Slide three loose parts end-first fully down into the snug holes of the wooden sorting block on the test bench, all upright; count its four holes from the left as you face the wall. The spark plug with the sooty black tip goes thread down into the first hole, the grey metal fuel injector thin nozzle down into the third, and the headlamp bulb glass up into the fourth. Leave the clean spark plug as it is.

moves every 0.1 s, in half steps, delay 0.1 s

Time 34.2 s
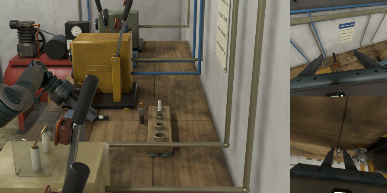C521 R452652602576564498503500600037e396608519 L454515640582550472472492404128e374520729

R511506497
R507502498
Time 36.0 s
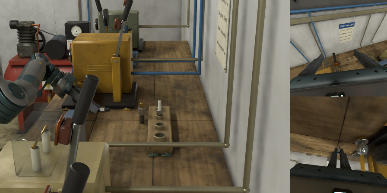C521 R456643602576564498499503600012e401603518 L454515640582550472472492404128e374520729

R523424499444448506500e578412498
R525434499439444504500e576406496
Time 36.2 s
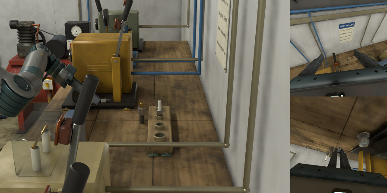C521 R457635602576565499489514598012e406597518 L454515640582550472472492404128e374520729

R530440497439442504500
R531446496439440504500
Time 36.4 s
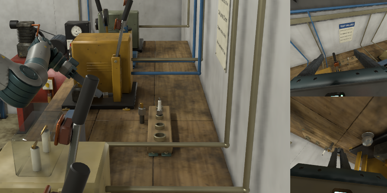C521 R459631602575566500478526594012e413590517 L454515640582550472473492404128e374520729

R532452497439438504500
R534458498439438504500
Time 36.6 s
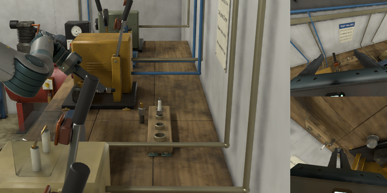C521 R461626602575566501463541583012e418582517 L454515640582550472473492404128e374520729

R537462498439438502500
R538468497439438502500
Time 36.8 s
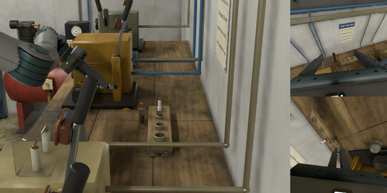C521 R465622602573568502446556563012e423575516 L454515640582550472472492404128e374520729

R541470497439438502500e541398497
R541476497441436503500e535400500
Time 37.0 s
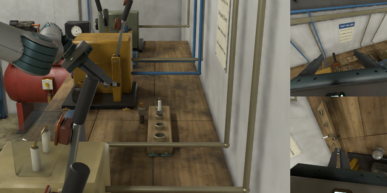C521 R467620602573568503439563548012e426567515 L454515640582550472473492404128e373520729

R542480498442436501500e530404500
R542484498442436501500
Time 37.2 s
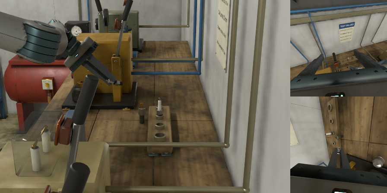C521 R471618602572570504431570519012e429559515 L454515640582550472473492404128e373520729

R542488498443436500500
R541492499443436500500
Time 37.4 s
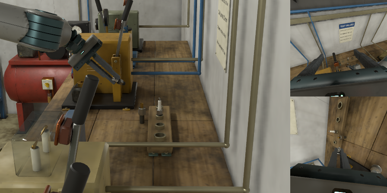C521 R474617602571571505429571501012e431552515 L454515640582550472473492404128e373520730

R540496498443434497500
R540500498443434497500
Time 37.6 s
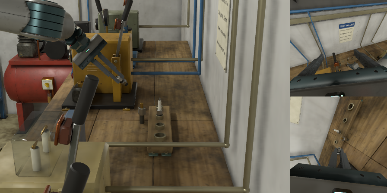C521 R479616602569572507432568471012e433545515 L454515640582550472473492404128e373520730

R540504498443432497500
R540506498445434499500e505440518
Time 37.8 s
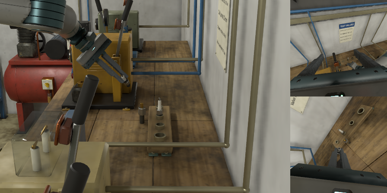C521 R482616602569572508440562449012e434540516 L454515640582550472473492404128e373520730

R537508498446432497500e504444522
R534512498446432497500e501446525
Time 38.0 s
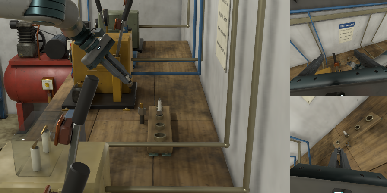C521 R486617602567573509452552430012e434535517 L454515640582550472473492404128e373519730

R531516498447432496500 Le499504501
R530518500446432494500
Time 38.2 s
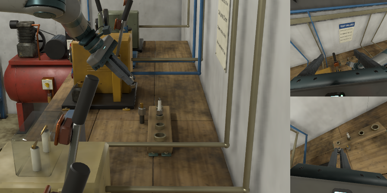C521 R489618602566574510467541415012e434531519 L454515640582550472473492404128e373519730

R527524500447432493500
R527526500450434493500
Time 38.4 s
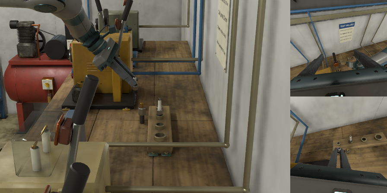C521 R491620602565575511485528405012e434527521 L454515640582550472473492404128e373519730

R524528500459446495500e497500527
R518528500470462497500e498524511
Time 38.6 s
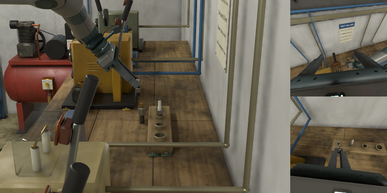C521 R494622603564576513503514401012e434525523 L454515640582550472473492404128e373519730

R510520501483478498500
hold
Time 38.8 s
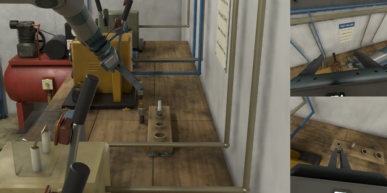C521 R496625603563576513516503401012e434526525 L454515640582550472473492404128e373520729

R500502497
hold
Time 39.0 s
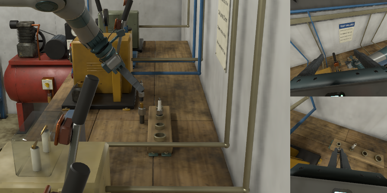C521 R496626603563577513520500402012e434528525 L454515640582550472472492404128e374520729

hold
hold
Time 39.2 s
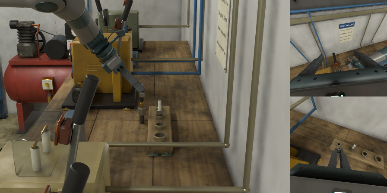C521 R496626603563576513521500402012e434528525 L454515640582550472472492404128e374520729

hold
R521500503
R546502509
